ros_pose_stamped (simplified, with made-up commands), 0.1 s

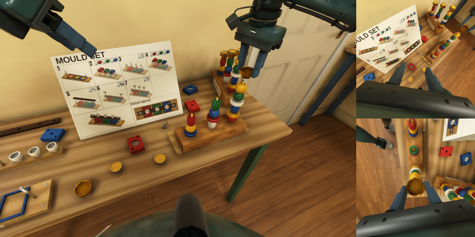R 574 -177 265, -1 -1 -100, 82 57 -1, 45. L 428 214 379, 50 -30 -81, -50 -86 1, 51. Base. Camera 111 4 504, 71 4 -70, 5 -100 0
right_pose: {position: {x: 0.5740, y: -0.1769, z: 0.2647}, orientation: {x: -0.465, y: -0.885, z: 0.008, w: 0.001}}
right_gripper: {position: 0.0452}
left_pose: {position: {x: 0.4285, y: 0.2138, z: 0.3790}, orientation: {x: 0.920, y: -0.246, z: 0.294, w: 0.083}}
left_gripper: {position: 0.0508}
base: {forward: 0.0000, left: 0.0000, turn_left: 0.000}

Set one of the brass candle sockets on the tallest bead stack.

right_pose: {position: {x: 0.5707, y: -0.1721, z: 0.2567}, orientation: {x: -0.465, y: -0.885, z: 0.007, w: 0.002}}
right_gripper: {position: 0.0402}
left_pose: {position: {x: 0.4284, y: 0.2137, z: 0.3788}, orientation: {x: 0.920, y: -0.246, z: 0.294, w: 0.083}}
base: {forward: 0.0000, left: 0.0001, turn_left: 0.000}
